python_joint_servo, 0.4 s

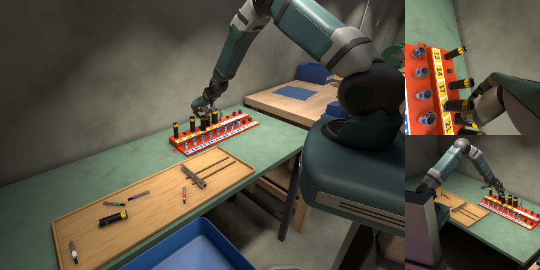R joints 26 50 98 -12 -37, 629 -282 111, 2 -41 -91, 100 6 0, 13, tips 15 26 124, 15 64 126, 7 45 65. Torso joints 758. Base. Camera 147 557 554, 44 -75 -49, -87 -49 -3
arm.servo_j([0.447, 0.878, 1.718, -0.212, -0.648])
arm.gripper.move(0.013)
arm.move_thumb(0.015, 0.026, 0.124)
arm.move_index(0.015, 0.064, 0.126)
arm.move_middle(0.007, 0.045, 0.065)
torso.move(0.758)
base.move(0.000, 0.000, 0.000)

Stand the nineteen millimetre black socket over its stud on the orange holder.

arm.servo_j([0.447, 0.840, 1.736, -0.192, -0.647])
arm.gripper.move(0.000)
arm.move_thumb(0.017, 0.037, 0.122)
arm.move_index(0.017, 0.053, 0.123)
base.move(0.000, 0.000, 0.001)
